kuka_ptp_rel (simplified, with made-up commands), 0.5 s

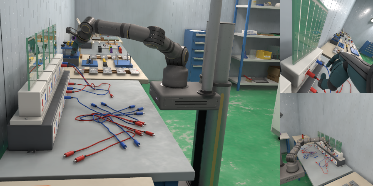R joints -56 66 -91 82 38 58 77, 600 -44 187, 40 -3 -91, 1 -100 4, 13, tips 14 21 91, 14 57 91, 6 37 62. Torso joints 537. Base. Camera 502 1585 439, -16 -95 -26, -99 15 5

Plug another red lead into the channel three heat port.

PTP_REL {A1 -0.07, A2 0.05, A3 -0.03, A4 -0.03, A5 -0.02, A6 0.05, A7 0.08}
GRIP(12.5)
SET_base({forward 0.0, left 23.6, turn_left 0.00})
